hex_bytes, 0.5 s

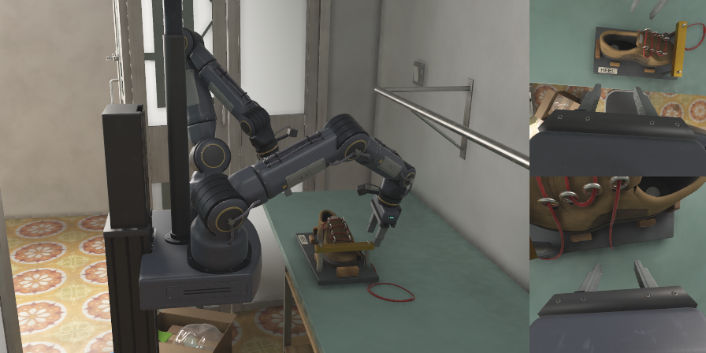R 327 688 1622, -23 95 21, -9 -24 97, 59. L 64 552 1657, 41 91 4, 14 -2 -99, 60. Base. Camera 1535, 0 30 95, 100 0 0

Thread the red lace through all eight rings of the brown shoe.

8C46F94CC8557937EB737800800800800800800750800800800
